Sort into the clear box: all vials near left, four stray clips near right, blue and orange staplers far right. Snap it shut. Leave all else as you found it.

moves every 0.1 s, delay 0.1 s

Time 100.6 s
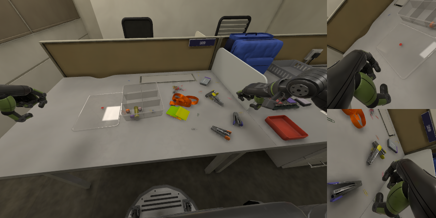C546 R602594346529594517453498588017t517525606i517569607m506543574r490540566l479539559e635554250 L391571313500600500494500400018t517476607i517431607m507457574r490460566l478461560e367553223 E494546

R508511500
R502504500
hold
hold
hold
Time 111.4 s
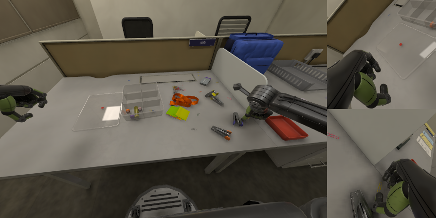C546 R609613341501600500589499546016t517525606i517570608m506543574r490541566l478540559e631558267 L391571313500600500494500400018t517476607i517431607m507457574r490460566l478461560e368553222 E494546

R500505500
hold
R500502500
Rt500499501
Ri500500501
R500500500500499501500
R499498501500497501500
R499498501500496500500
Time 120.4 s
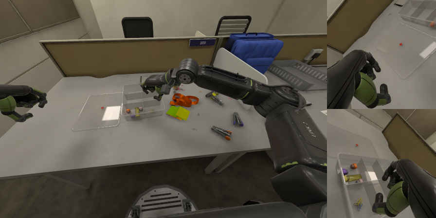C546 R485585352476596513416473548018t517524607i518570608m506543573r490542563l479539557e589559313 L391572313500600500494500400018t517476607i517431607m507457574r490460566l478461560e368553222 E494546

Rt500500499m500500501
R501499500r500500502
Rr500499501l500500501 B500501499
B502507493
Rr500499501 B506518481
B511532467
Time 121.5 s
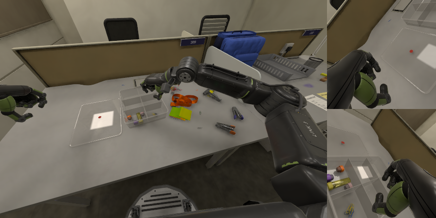C546 R485584352476596513417473548017t517524606i518570608m506543574r490540566l478539559e589558313 L391572313501600500494500400018t517476607i517431607m507457574r490460566l478461560e368553223 E494546

B516543455
B512534465
B507522477
hold
hold
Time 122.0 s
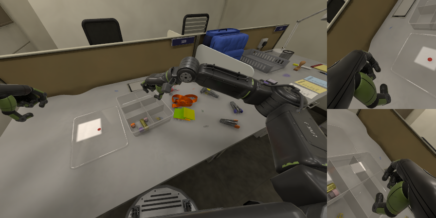C547 R486584352476596513416473548017t517524606i518570608m506543574r490540566l478539559e591558312 L392572313501600500494500400018t517476607i517431607m507457574r490460566l478461560e369553222 E494546

hold
hold
hold
hold
hold
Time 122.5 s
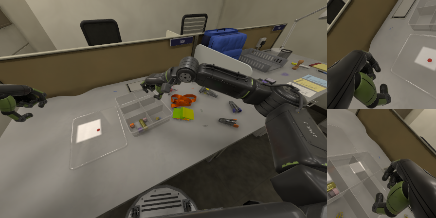C546 R485584352476596513417473548017t517524606i518570608m506543574r490540566l478539559e589558313 L391572313501600500494500400018t517476607i517431607m507457574r490460566l478461560e368553222 E494546

hold
Ri499500500
Rt501498504i499503505
Rt501489514i497514514 L500499499
Rt502476518i498527516
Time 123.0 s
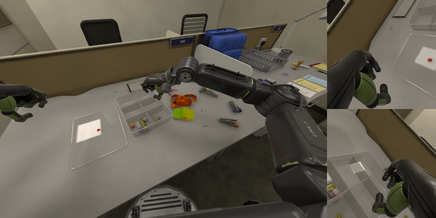C546 R485584352476596513417472548018t517524607i517571610m506543574r490540566l478539559e589558313 L391571313500600500494500400018t517476607i517431607m507457574r490460566l478461560e368553222 E494546

Rt501469512i500530509
Rt498476504i501519501
Rt497488499i501508498
Rt497495499
Ri500501500
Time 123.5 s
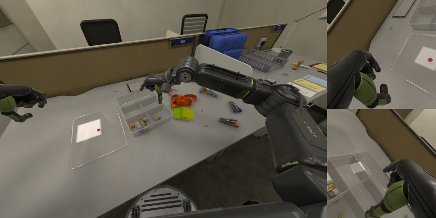C546 R485584352476596513417473548069t516490624i515605624m506543574r490540566l478539559e589558313 L391572313500600500494500400018t517476607i517431607m507457574r490460566l478461560e368553222 E494546

hold
hold
hold
R515499501500499499500t500509501i500491502
R530499502500498499500t500511501i500489501
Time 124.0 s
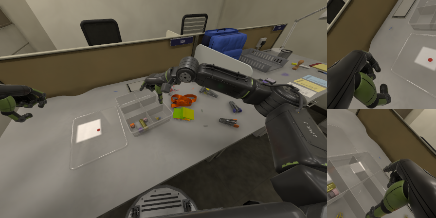C546 R486584352476596513416473547071t515488623i515605624m506543574r490540566l478539559e589558313 L391572313500600500494500400018t517476607i517431607m507457574r490460566l478461560e368553222 E494546

R544499503500496498500t500514501i500487501
R553499503501494497500t500512500i500488500
R559499504501492496500t500512500i500487500
R563500505501491494500t500513500i500488500
R564499505501491494500t500504500i500498500e527497476
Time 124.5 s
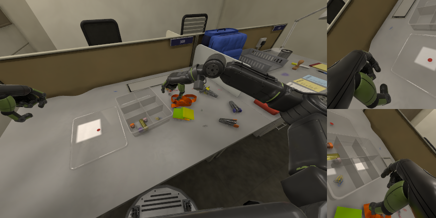C546 R516584355481597513410478537037t515511624i515582625m506543574r490540566l478539559e608560301 L391571313500600500494500400018t517476607i517431607m507457574r490460566l478461560e368553222 E494546

R565499505501490494500t500508500i500495500m500500498r500500497l501501498
R564499505502489494500t500502500m500501500r501500500l501500500
R564500505502489493500t500503500m500500501
R564499505502489493500t500502500i500497500m500500501r500500501l500500501
R564499505502488494500t500507499i500493499m500500497r499500498l500501498
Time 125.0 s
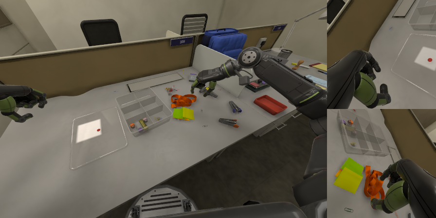C546 R547584358489598514403486520029t515516625i515577625m506544574r491540566l479539559e617559291 L391572313500600500494500400018t517476607i517431607m507457574r490460566l478461560e368553222 E494546

R564500505503488494500t499500500i500501500m500500499r499500500l500500501e508496489
R565500505503489494500t500498500m500500501l500500501e506493492
R564502505503490494500
R562505505503491495500
R553511504502493496500
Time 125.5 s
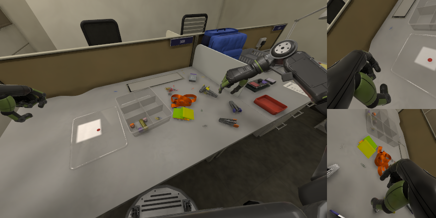C546 R585585362495598519400496498029t515516624i515577625m506544574r490540566l478539560e621557286 L391571313500600500494500400018t517476607i517431607m507457574r490460566l478461560e368553222 E494546

R544516503502495496500
R532518503501496497500
R521515502501498498500
R511509501
R504503500500500499500
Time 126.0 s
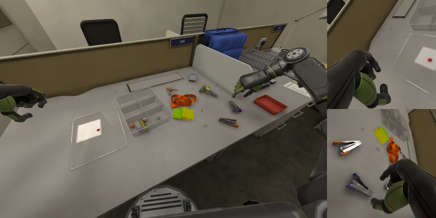C546 R601593363497598521400499492029t515516624i515578625m506544574r490540566l478539560e620559287 L391571313500600500494500400018t517476607i517431607m507457574r490460566l478461560e368553222 E494546

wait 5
R499499500
hold
hold
hold
R497508495500501500500
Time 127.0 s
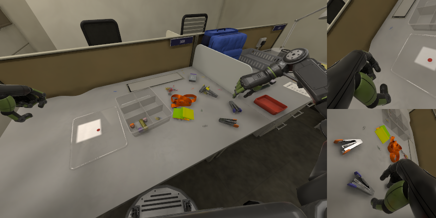C546 R601593363498598521400500492029t515516624i515578625m506544574r490540566l478539560e620559287 L391571313500600500494500400018t517476607i517431607m507457574r490460566l478461560e368553222 E494546

R495518491500502500500
R496525492500503500500
R497527495500503500500
R498524497e504502492
R499517499e502500497
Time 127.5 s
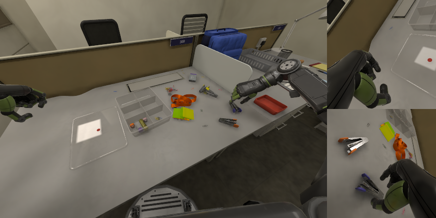C546 R599603360499598521400500495029t515516624i515578625m506544574r490540566l478539560e623562282 L391571313500600500494500400018t517476607i517431607m507457574r490460566l478461560e368553222 E494546

R500507500e500502499
hold
hold
R500500500
Rt500505500i500495500
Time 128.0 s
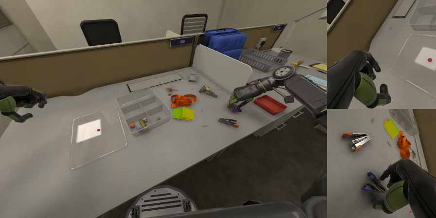C546 R599608360499598521400500496029t515516624i515578625m506544574r490540566l478539560e623563281 L391572313500600500494500400018t517476607i517431607m507457574r490460566l478461560e368553222 E494546

hold
Rt500505500i500495500
Rt500504500i500495500
Rt500504500i500495500
Rt500504500i500495500
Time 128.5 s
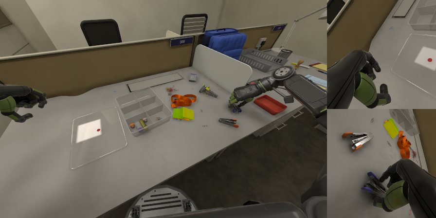C546 R599608360499598521400500496019t515523624i516570625m506544574r490540566l478539560e623563282 L391572313500600500494500400018t517476607i517431607m507457574r490460566l478461560e368553222 E494546

Rt500504500i500495500
Rt500504500i500495500
Rt500505500i500495500
Rt500501500i500499500
Rt500505498i500494498m500500499r500500499l500500499
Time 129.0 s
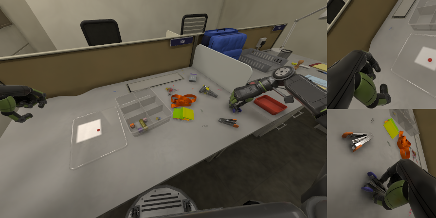C546 R599608360499598521400500496013t515527625i516565626m506544574r490540566l478539560e623563282 L391572313500600500494500400018t517476607i517431607m507457574r490460566l478461560e368553222 E494546

Rt500510497i501490497m500500497r500500497l501500497
R500497500t501513496i502487496
R497484500t501511497i502490497m500500497r500500497l501501497
R493468500t501510498i501491497m500500497r500500497l501501497
R485455501500502500500m500500497
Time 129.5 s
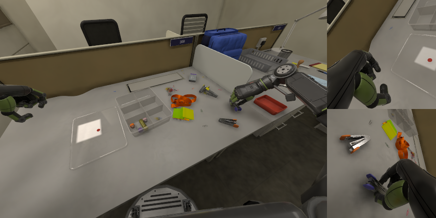C546 R597602360499598521400500496007t515531623i516561625m506544570r490540562l479540556e623561282 L391572313500600500494500400018t517476607i517431607m507457574r490460566l478461560e367553222 E494546

R475451502500503500500m500500497r500500497l500500498
R458461505500504500500t501511497i502490497m500500497r500501497l500500498
R442475507500505500500e491494515
R433488508500506500500m500500497r500501498l500501498e489496516
R432495507500506500500e486498519
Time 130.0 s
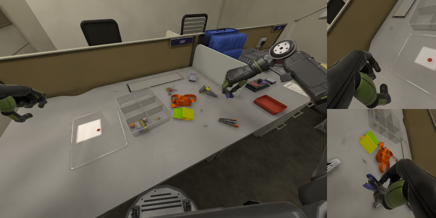C546 R577585362501598521400500503007t516531624i516561625m507544567r490541558l479540553e621557286 L391571313500600500494500400018t517476607i517431607m507457574r490460566l478461560e368553222 E494546

R431498507500506500500i501489497m500500497r500501498e482500522
R430499508500506500500e477499526
R431500508501507500500
R432499508501507501500m500501499r500501499l500501499
R431499507500507501500
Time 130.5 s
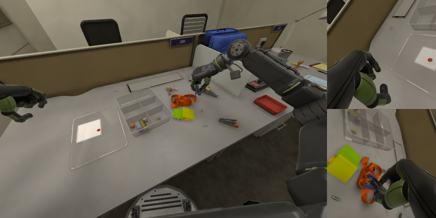C546 R539584366504598520401501515007t516531624i516561625m507544563r490542557l478541552e609557299 L391572313500600500494500400018t517476607i517431607m507457574r490460566l478461560e368553222 E494546

R432499508500507501500e461494528
R432499508501506500500e455491527
R432499507501506500500e452492524
R433500507501506500500e446493522
R434501508501505501500e444493518
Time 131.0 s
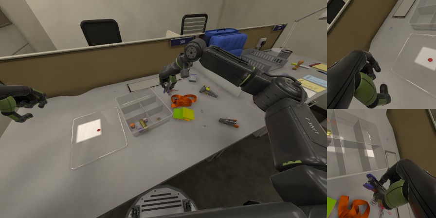C546 R502585370506598519403501526007t516531624i516561625m507545563r490542556l478542551e586554314 L391572313500600500494500400018t517476607i517431607m507457574r490460566l478461560e368553222 E494546

R440505507501504501500
R449508506501504501500
R462513504
R475511503
R489507502501501500500
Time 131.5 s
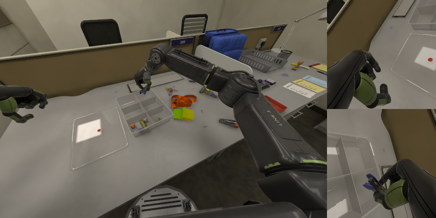C547 R474590373507598519405500532007t516531624i516561625m507545563r490542556l478542551e560553320 L391573313500600500494500400018t517476607i517431607m507457574r490460566l478461560e368553222 E494546

hold
hold
hold
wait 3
R502499499
hold
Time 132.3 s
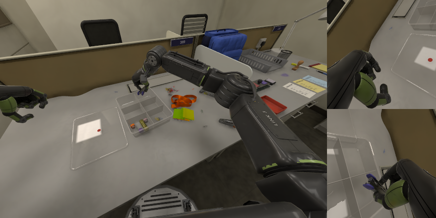C547 R472591373507598520405500533007t516531624i516561625m507545563r490542556l478542551e556554320 L391572313500600500494500400018t517476607i517431607m507457574r490460566l478461560e368553222 E494546

hold
hold
R501509499
R501520499
R502527499
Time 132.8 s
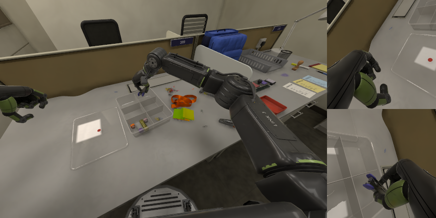C546 R472595373507598520405500533007t516531624i516561625m507545563r490542556l478542551e557556320 L391572313500600500494500400018t517476607i517431607m507457574r490460566l478461560e368553222 E494546

R501528499
R501523499
R501517499e500506500
R501509499
hold
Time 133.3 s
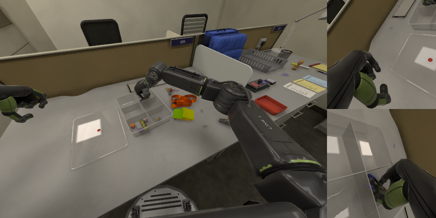C547 R472606373507598520405500533007t516531624i516561625m507545563r490542556l478542551e558561320 L391572313500600500494500400018t517476607i517431607m507457574r490460566l478461560e368553222 E494546

hold
hold
Rt501508498i501492497
Rt500503499i500497499
Rt500499500i500501500
Rt500497500i500503500
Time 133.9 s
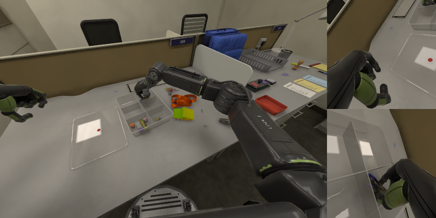C547 R472606373507598520405500533009t515529624i515563625m507545563r490542556l478542551e558561320 L391572313500600500494500400018t517476607i517431607m507457574r490460566l478461560e368553222 E494546

Rt500496500i500504500
Rt500495500i500505500m500499505r500500503l500498504
Rt500495500i500505500m500499506r500499504l500499503
Rt500498500m500500506r500498507l501498506
R501496499i500501500m500500506r500500504l500500503
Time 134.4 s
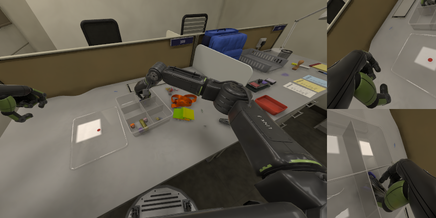C547 R472606373507598520405500533020t515522624i515570625m507544568r490541560l478540555e558561320 L391572313500600500494500400018t517476607i517431607m507457574r490460566l478461560e368553222 E494546

R501483499m500500505r500500504l500500503
R502468499m500499504r500500502l500500502
R507455497499504500500m500500502r500500502
R516451493499508501500r500500502
R535464486499513501500l501500501e535478496
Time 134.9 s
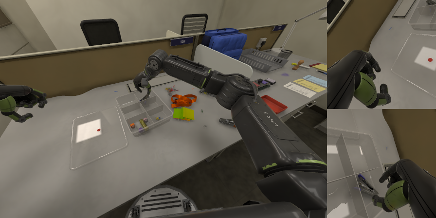C547 R474592372507598519407500536019t515523624i515570625m507543574r490541565l478540558e559555320 L391572313500600500494500400018t517476607i517431607m507457574r490460566l478461560e368553222 E494546

R554481479498518501500r500499501
R564492475497523502500l500499501
R565497474497525502500l500499501
R564499474497526502500
R564500474497528502500e550496474
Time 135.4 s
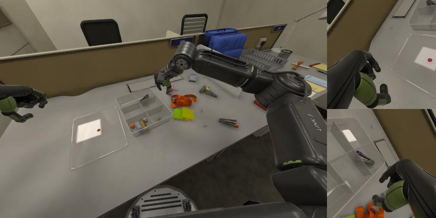C546 R507584359510599511431499572019t515523624i515570625m507544574r490540566l479539560e591549312 L391572313500600500494500400018t517476607i517431607m507457574r490460566l478461560e368553222 E494546

R564500474497530503500e546495471
R565500474497530503500
R565500474497530503500
R565500475498530503500
R565500474499529504500
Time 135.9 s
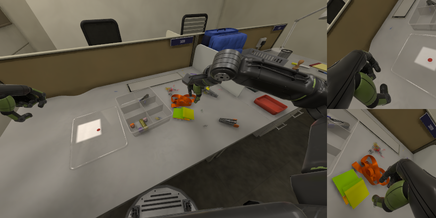C546 R538584347507600503474499597019t515523624i515570625m507544574r490540566l479539560e610548298 L391571313501600500494500400018t517476607i517431607m507457574r490460566l478461560e368553222 E494546

R565501474499527503500
R565503474499526503500
R563505475499523503500
R557510477499519502500
R547516481499515501500
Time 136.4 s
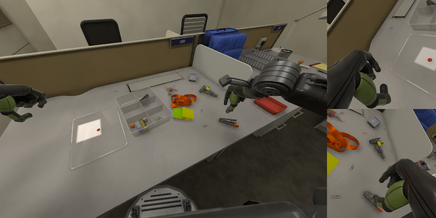C546 R575586333501600500524500597019t515523624i515570625m507544574r490540566l479539560e631553266 L391571313500600500494500400018t517476607i517431607m507457574r490460566l478461560e368553222 E494546

R534518486500510501500
R523516491500506500500
R511510496500503500500
R503503500
hold
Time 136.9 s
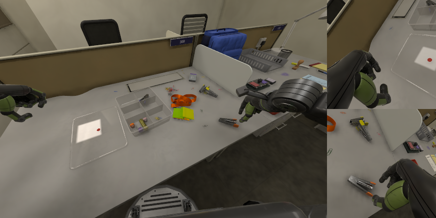C546 R585592328500600500535500594019t515523624i515570625m507544574r490540566l479539560e634554254 L391571313500600500494500400018t517476607i517431607m507457574r490460566l478461560e368553223 E494546

hold
R500500500
hold
R497504503500498500500t500493500i500507500
R490512509500494500500
R487521513499491500500
R488527512499490500500
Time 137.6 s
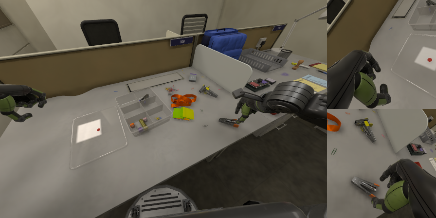C546 R582598331500600499527501596028t515517624i515577625m507544574r490540566l479539560e634554257 L391571313500600500494500400018t517476607i517431607m507457574r490460566l478461560e368553223 E494546

R492527508500492500500
R496523503501496500500
R500515500
R500506500
hold
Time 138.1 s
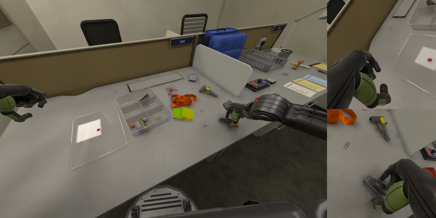C546 R580608333500600500520500598029t515516624i515577625m507544574r490540566l479539560e633556258 L391571313500600500494500400018t517476607i517431607m507457574r490460566l478461560e368553223 E494546

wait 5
R500500501
hold
hold
hold
Rt500505500i500495500
hold
Rt500505500i500495500
Rt500503500i500495500
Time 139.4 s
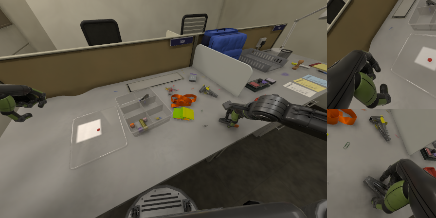C546 R580608333500600500520500598024t515519624i515574625m507544574r490540566l479539560e633556259 L391571313500600500494500400018t517476607i517431607m507457574r490460566l478461560e368553223 E494546

Rt500503500i500495500
Rt500503500i500495500
Rt500503500i500495500
Rt500503500i500495500
Rt500503500i500495500
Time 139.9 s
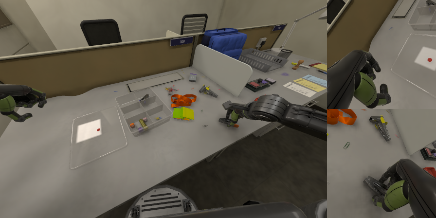C546 R580608333500600500520500598016t515524624i516567625m507544574r490540566l479539560e633556259 L391571313500600500494500400018t517476607i517431607m507457574r490460566l478461560e368553223 E494546

Rt500498500i500495500
Rt500502500i500497499
Rt500507499i501493498m500500498r500500498l500500498
Ri500495498m500500497r500500497l501500497
Rt500509498i500494498m500500497
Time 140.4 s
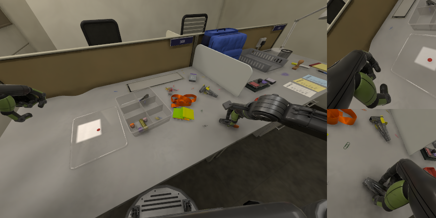C546 R580608333500600500520500598012t515526624i516562625m507544573r490540565l478539559e633556259 L391571313500600500494500400018t517476607i517431607m507457574r490460566l478461560e368553223 E494546

R499492500i501494499m500500497r500500497l501501497
R497479501i501494499m500500497r500500497
R493465503500499500500t501506499m500500497l500500498
R488455505t501507499i501493498m500500497r500500497l500500498e495493516
R475456510501498499500m500500497l500500498e490490531
